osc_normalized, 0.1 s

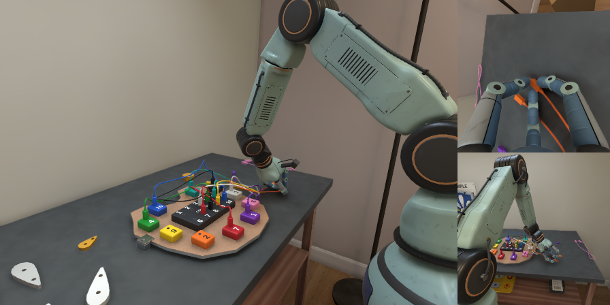R 354 -263 778, -19 -64 -75, 21 72 -66, 15, tips 0 -15 147, 13 7 146, -14 7 147. Base. Camera 34 569 1143, 53 -80 -27, -83 -56 3

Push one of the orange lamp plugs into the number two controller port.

[0.001, 0.000, -0.005, 0.000, 0.000, 0.000, 0.91, 0.000, 0.016, 0.000, -0.012, -0.007, 0.000, 0.017, -0.008, 0.001, 0.000, 0.000, 0.000]
